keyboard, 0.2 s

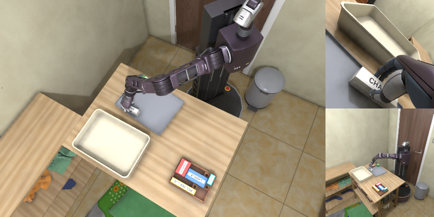R -283 1296 540, 0 100 0, -51 1 -86, 25, tips 13 19 105, 20 56 106, 5 57 105, -8 34 55, -18 33 50. Base. Camera 2148, -6 92 38, 100 7 0

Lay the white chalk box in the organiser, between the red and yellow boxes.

> x17 thumb 1 11 -4 index -1 -5 -2 middle 0 -5 -3 ring 0 0 -2 little 1 0 -2
